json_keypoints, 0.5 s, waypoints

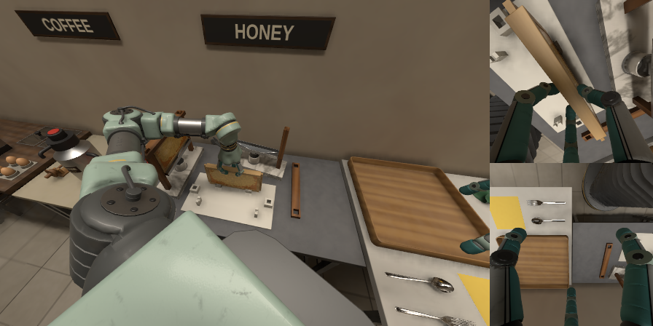R 451 -204 397, 0 0 -100, 0 100 0, 142, tips 0 -82 147, 71 41 147, -71 41 147. L 393 397 141, 10 6 -99, 87 48 11, 34, tips 0 18 149, 22 -16 148, -25 -16 148. Base. Head 41 47. Camera 86 54 676, 51 45 -73, 66 -75 0
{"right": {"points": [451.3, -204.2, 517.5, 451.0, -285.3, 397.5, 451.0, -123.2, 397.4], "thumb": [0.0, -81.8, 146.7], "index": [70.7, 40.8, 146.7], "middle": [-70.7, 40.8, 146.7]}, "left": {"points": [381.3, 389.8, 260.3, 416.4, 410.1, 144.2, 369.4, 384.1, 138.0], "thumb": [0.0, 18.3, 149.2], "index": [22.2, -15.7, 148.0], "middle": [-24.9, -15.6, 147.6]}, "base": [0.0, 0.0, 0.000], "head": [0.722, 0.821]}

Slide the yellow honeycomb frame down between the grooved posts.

{"right": {"points": [451.2, -204.5, 517.7, 450.9, -285.4, 397.6, 450.8, -123.3, 397.8]}, "left": {"points": [452.5, 401.1, 456.3, 484.6, 416.4, 340.1, 449.7, 399.8, 334.8], "thumb": [0.0, -5.7, 137.0], "index": [15.4, 1.6, 142.4], "middle": [-17.0, 1.4, 141.8]}, "base": [0.1, -0.1, 0.000]}
